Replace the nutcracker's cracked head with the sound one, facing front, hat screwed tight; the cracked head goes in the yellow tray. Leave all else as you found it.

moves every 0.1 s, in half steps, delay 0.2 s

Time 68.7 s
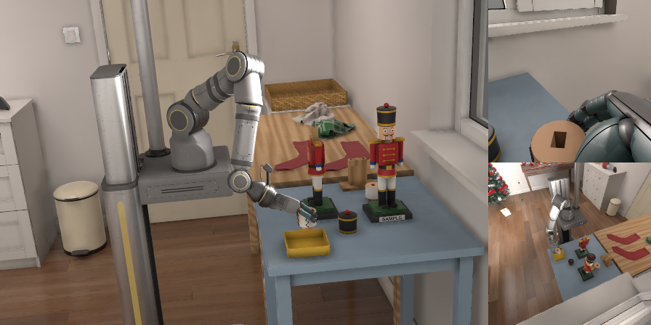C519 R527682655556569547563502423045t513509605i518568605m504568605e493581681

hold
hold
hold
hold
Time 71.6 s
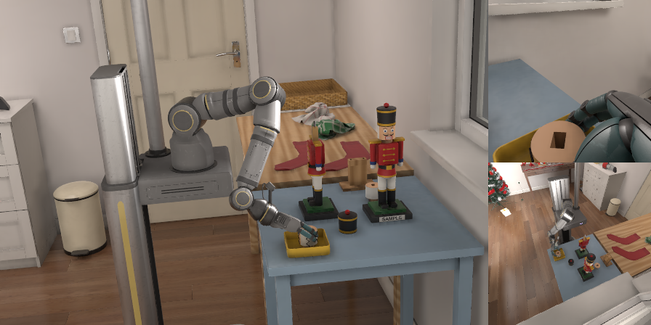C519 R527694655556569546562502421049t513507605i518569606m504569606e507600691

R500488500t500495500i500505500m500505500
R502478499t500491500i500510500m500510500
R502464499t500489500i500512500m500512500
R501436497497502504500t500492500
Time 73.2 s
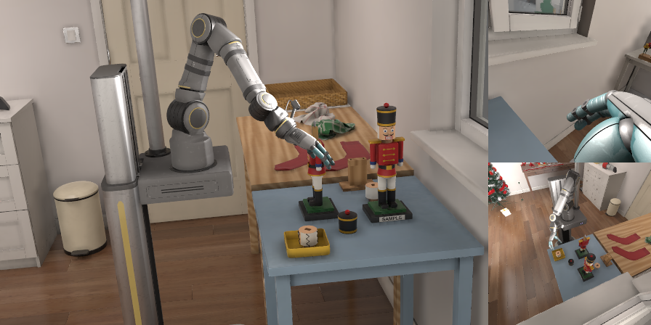C519 R541638658549583526544502410075t513496605i518584606m503583606e467554717

R553446587496512505500e536566669
R554452605497514504500
R555462616499514503500
R554472623501516502500
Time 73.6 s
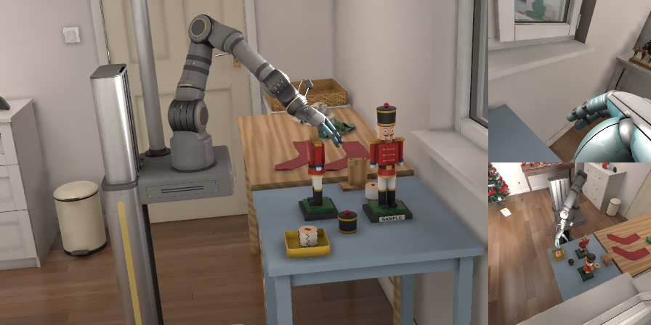C519 R549628671548585520538501407075t513496605i518584606m503583606e464557733

R553486624501514502500
R551498625502514499500
R548512624501514497500
R546522625503514496500
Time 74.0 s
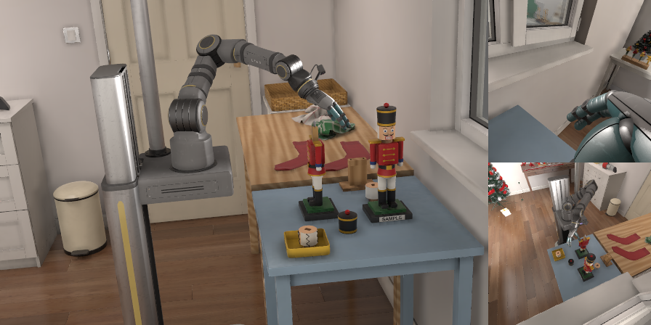C519 R559623692548586515530501404075t513496605i518584606m503583606e466576758

R544536621502514495500
R543550615502514492500e496592536
R541566607502514490500e497592529
R537580598503514489500e498590522
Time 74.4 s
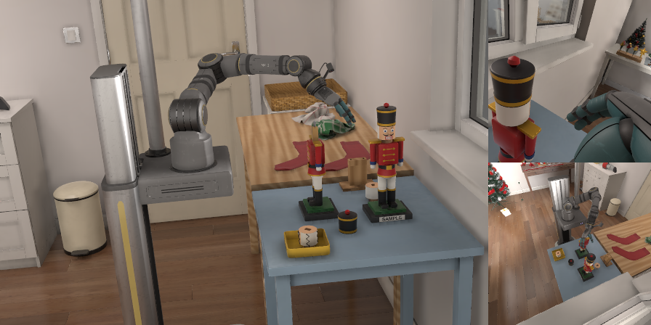C519 R568629717552585511520500402075t513496605i518584606m503583606e465596770

R533596587503512489500e499590514
R530608573502512487500
R525620555501512486500
R522626538502512483500
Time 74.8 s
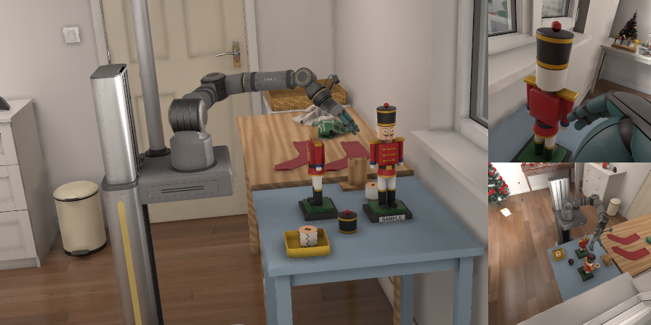C519 R573642731557581508513500401075t513496605i518584606m503583606e465608772

R518630520503512480500
R514632506503512480500
R510626493501512481500e504576482
R508614485501510481500e508558482
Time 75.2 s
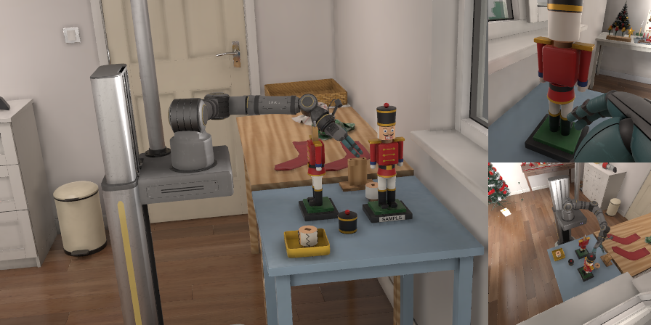C519 R577664738566575503505500400075t513496605i518584606m503583606e465625772

R507592483500508484500e509540484
R508570485500506487500e512530484
R506542490
R503520494
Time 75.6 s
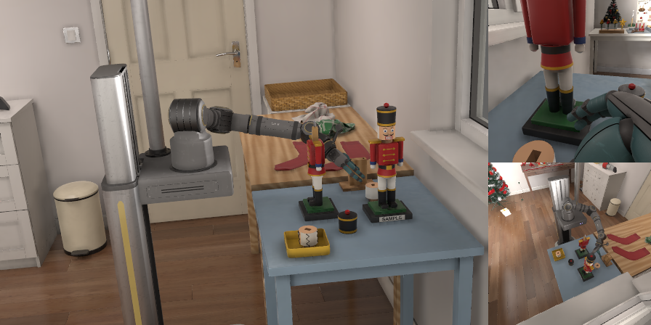C519 R579684736574567499499500400075t513496605i518584606m503583606e467638768

R501506497502500499500
hold
hold
R514508497e518498495
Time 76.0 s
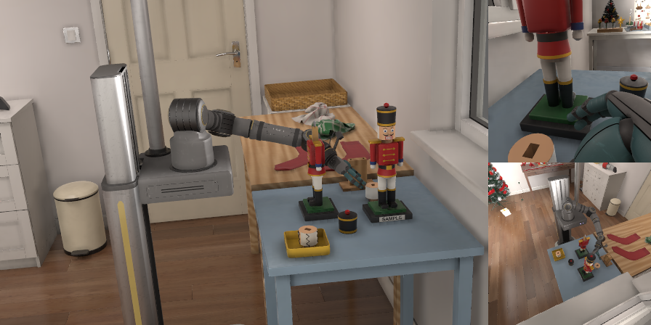C519 R580687735576565498498500400075t513496605i518584606m503583606e467639767

R527518495e533498489
R540530494e548500479
R546536496e553504472
R543534495e552504470
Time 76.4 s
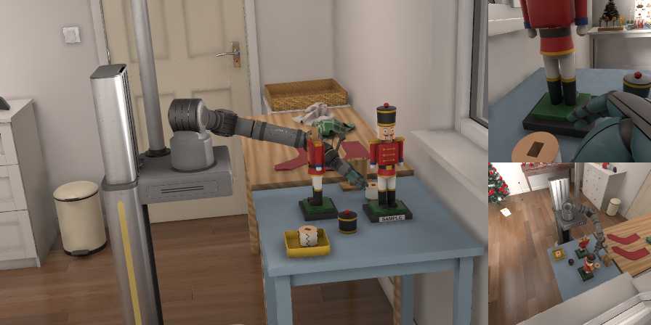C519 R582689735576565499498500400075t513496605i518584606m503583606e470639767

R535530497e545504474
R521518498e527500483
hold
hold
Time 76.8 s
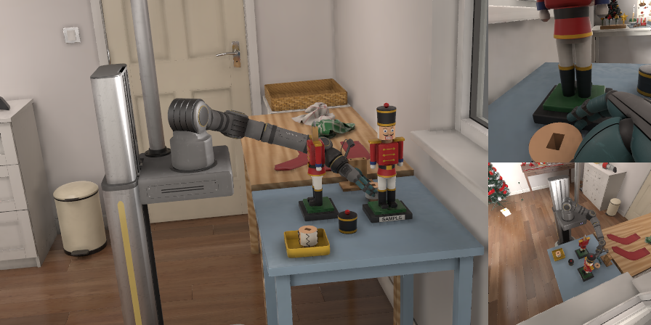C519 R589695735576566498498500400075t513496605i518584606m503583606e478639762

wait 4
R501498497
hold
hold
Rt500504500i500496500m500496500
hold
Ri500496500m500496500
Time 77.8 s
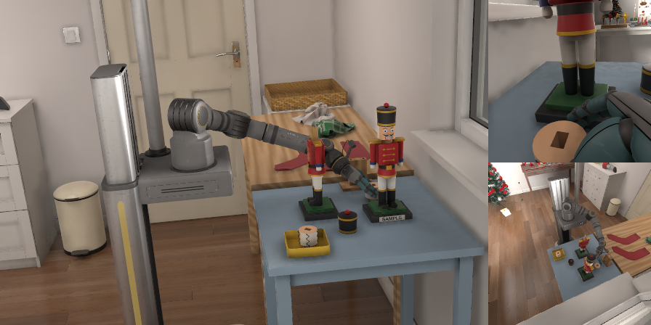C519 R590695735576565499498500400075t513496605i518583606m503583606e480639761

Rt500503500i500497500m500496500
Rt500503500i500496500m500496500
Rt500503500m500496500
Rt500503500i500496500m500495500
Rt500503500i500496500m500495500
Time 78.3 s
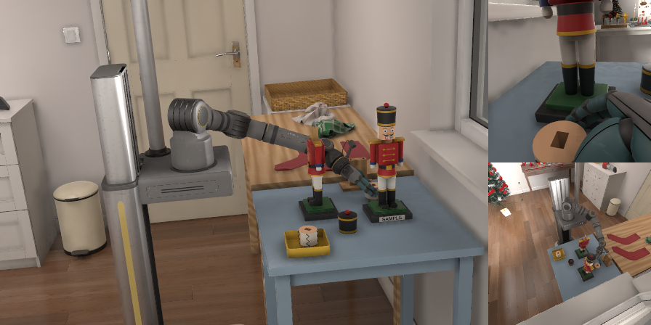C519 R590695735576565499498500400063t513501605i518577606m504577606e480639761

Rt500503500m500495500
Rt500503500i500496500m500495500
Rt500503500i500496500m500495500
Rt500503500i500496500m500494500
